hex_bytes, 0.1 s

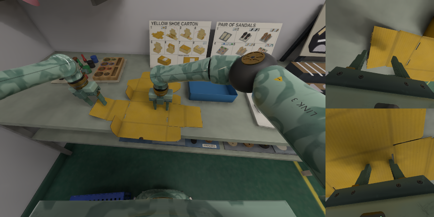R -8 479 381, 0 100 0, 100 0 -10, 52. L -339 439 380, 13 99 -1, 99 -14 -9, 70. Base. Head 0 52. Camera 494, 0 79 62, 100 0 0

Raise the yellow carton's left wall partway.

8008008008008008008648057E883E71E7F77FB66F800800800800800
